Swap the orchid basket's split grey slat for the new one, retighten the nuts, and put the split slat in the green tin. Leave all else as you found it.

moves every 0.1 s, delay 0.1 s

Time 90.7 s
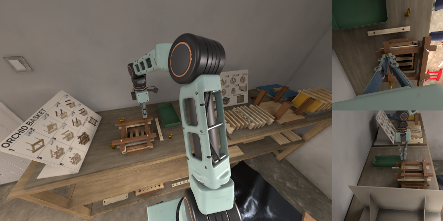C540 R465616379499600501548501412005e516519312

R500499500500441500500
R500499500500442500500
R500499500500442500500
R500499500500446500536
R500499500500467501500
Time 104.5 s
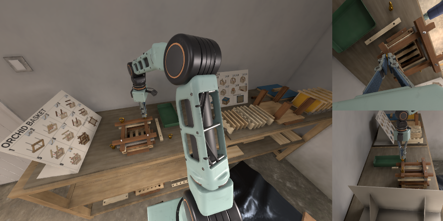C540 R465615379500600501506501400005e513519311

R498500499500442500500
R498500499500442500500
R499500499500442501500
R499500499499443501500
R499500499500442500500
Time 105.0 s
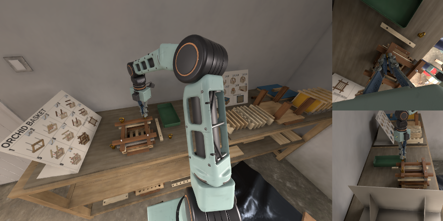C540 R465615379500600501592501461005e519520314

R498500499500446501536
R499500499499466501500
hold
R500501500500498500500
hold
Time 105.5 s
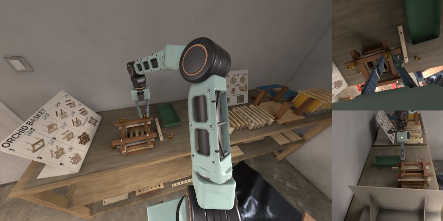C540 R464615379499600500597501523033e523522318

hold
R500500499500505500500
R500500499500525500500
R500500500500546500500
R500500500500555500500
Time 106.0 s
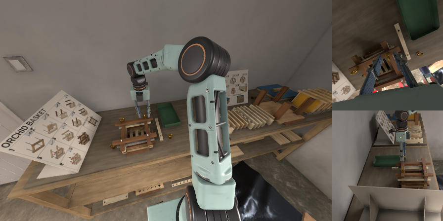C540 R464615379499600500600501497042e522522317

R501500500500556500500
R501500500500557499500
R500499501500557499500
R499500500500556500500
R500500500500557500500
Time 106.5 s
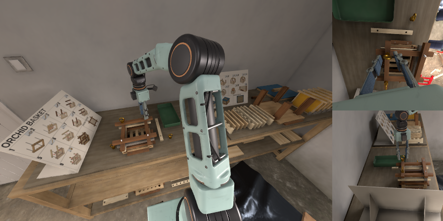C540 R465615379499600501544501410042e516519313

R501500500500557500500
R500500500500557500500
R500500500500556500500
R500500500500553500460
R500500500500533500460
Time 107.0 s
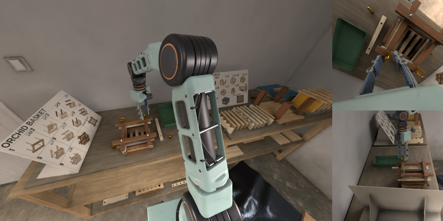C540 R465615379499600501441500419042e510518309

R500500500500511500460
hold
hold
hold
hold
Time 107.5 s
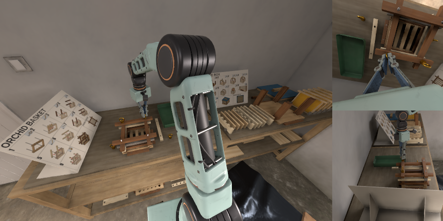C540 R465615379499600501427500432005e509518308

hold
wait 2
R499499499500476500500
R499499499500453500500
R499500499500445500500
R499500500499444500500
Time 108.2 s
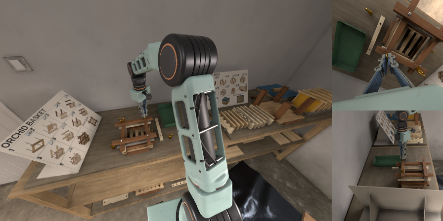C540 R465615379500600501454501411005e511518309

R499499500500444500500
R499499499500444500500
R499499499500444500500
R500500500500445500500e514504508
R500500500500445501500
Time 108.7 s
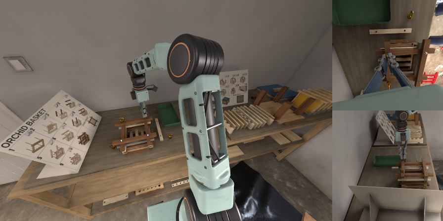C540 R465615379500600501555501417005e516519312

R500499500499448501500
R499497500500468500500
R499495500500489500500
hold
hold
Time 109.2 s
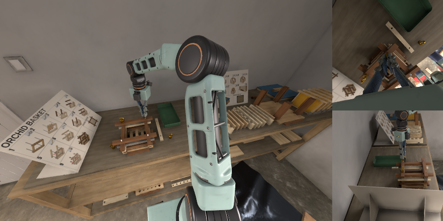C540 R464614379500600500596500472005e520521316

hold
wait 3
R501500500
hold
hold
hold
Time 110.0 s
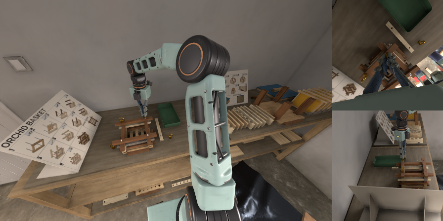C540 R465613379500600500596500472005e520521315

R504494500500505500500
R512488499500511500500
R528490497500518500500
R543497494500525500500
R553505493500528500500
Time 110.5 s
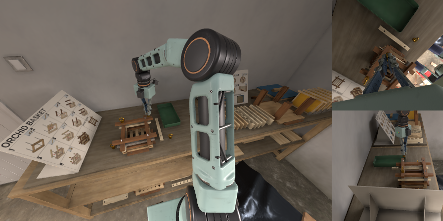C540 R473610378499600501588501453005e523518311

R558511493499529500500
R557518493499528500500
R555525493499527500500
R550532493500525499500
R544539495500523499500
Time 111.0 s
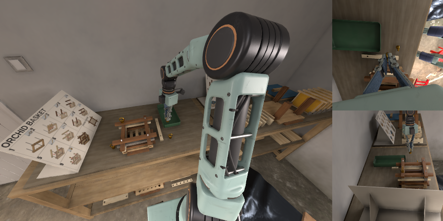C540 R504620375498600500551501414005e531512301

R532543496500519499500
R521543497500515499500
R511534498500510499500
R504523499500505500500
R501515499
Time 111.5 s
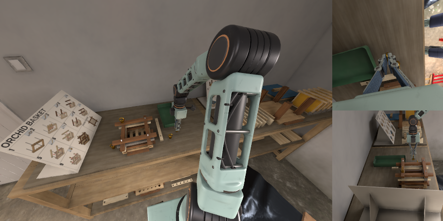C540 R517641374499600500524500403005e534515307

R499510500
R499505500
hold
hold
R500501500500500500522
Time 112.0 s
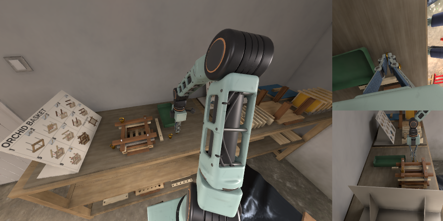C540 R517645374499600500524501403005e535517310

hold
hold
hold
hold
hold
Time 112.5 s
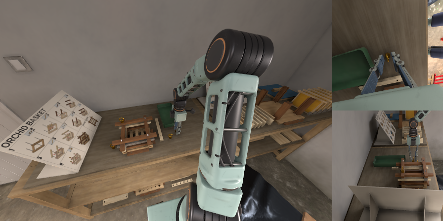C540 R517645374499600500524501403028e534517310

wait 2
R500491500
R500482500500501500503
R499475500500504500500
R497471501500509500500
R488465500499521500500
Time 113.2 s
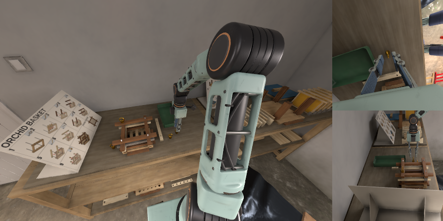C540 R517636374499600501519501402031e534515306

R478459500499533500500
R465460500500541500500
R456465499500547500500
R449471499499549500500
R445476499499551500500
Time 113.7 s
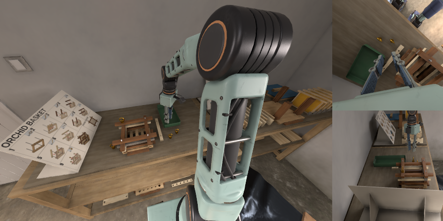C540 R500616373499600501450501414031e526510297

R443481499499551500500
R442485499499551500500
R442488499500552500500
R442490499500552500500
R442492499500551501500
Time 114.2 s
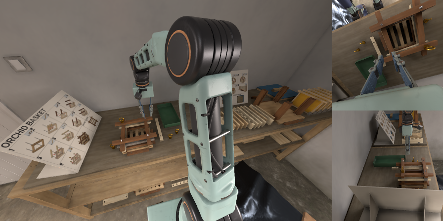C540 R468606372500600500400500494031e514512299

R442496499501552501500
R445499499501552500500
R449502499500551501500
R457507499501549501500
R467511499501545501500
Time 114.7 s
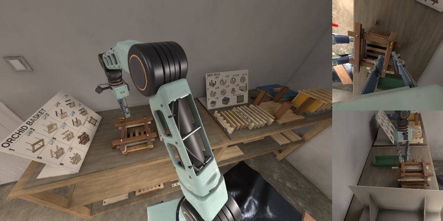C540 R438605371500600500439500579031e496520305

R481517499500531501500
R494522500500515501500
R499521501
R500515500501501500469
R501507500
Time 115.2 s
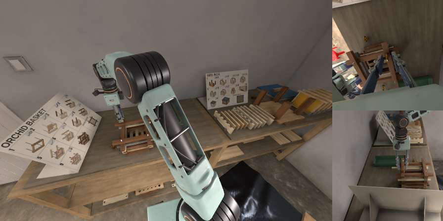C540 R431615371499600500475500597031e488525307

hold
hold
hold
R500500500
hold
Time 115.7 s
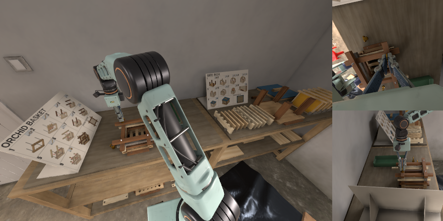C540 R431616370500600501475499597005e488525307

hold
R500500500500477500500
R500500500500453500500e510500509
R500500500500445500500
R500500501500446500500
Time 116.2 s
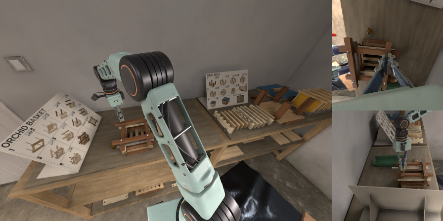C540 R431616370499600501435499576005e490525308

R499500501500446500500
R499500501500446500500
R499500501500446500500
R499500501500445500500
R499500501500446500500
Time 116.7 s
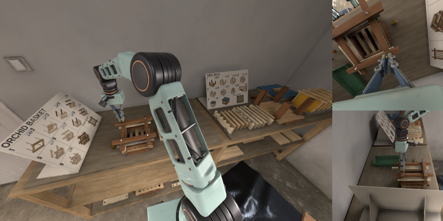C540 R431616370499600501402499482005e494526313

R499500500500446500500
R499500500500445500500
R498500500500445500500
R498500500500445500500
R498500500500445500500
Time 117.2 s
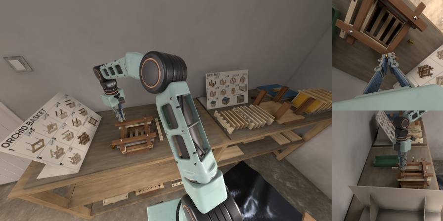C540 R431616370499600501466500406005e498527317

R498500500500446500500e509507512
R498500500500446500500
R498500500500445500500
R498500500500446500500
R498500499500446500500
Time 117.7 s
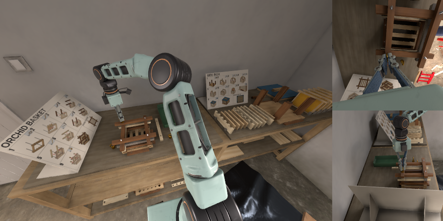C540 R431616371500600500564500423005e503530323

R499500499500445501500
R499500499500444501500
R498500499500445500500
R498500499500445500500
R498500499500449501536
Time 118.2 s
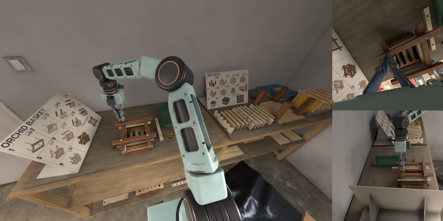C540 R431616371500600500599500517005e507534328

R499500499500469501500e506506507
hold
R500501500500499500500
R500500500500500500500
hold
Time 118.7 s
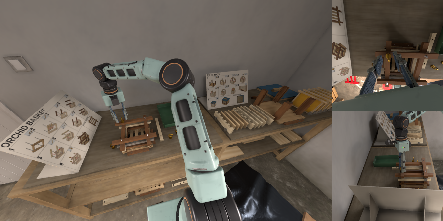C540 R431615371499600500585500552042e509537330

R500500499500504500500
R500500499500525500500
R500500500500546500500
R500500501500556500500
R500500500500558500500
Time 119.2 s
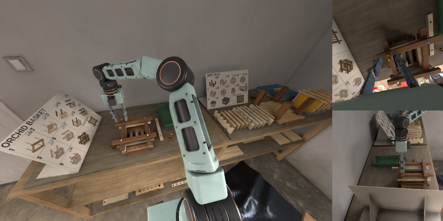C540 R431615371499600500600501508042e508535328

R500500500500558500500
R500500500500558500500e493494492
R500500500500558500500
R500500500500557500500
R500499500500558500500
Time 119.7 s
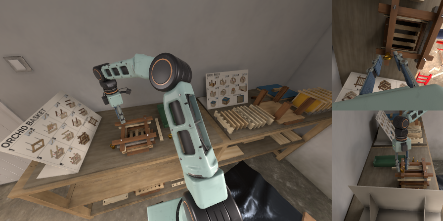C540 R431616370499600501551501414042e503531323

R501499500500558500500
R500500500500558500500
R500500500500558500500
R500500500500557500500
R500500500500558500500
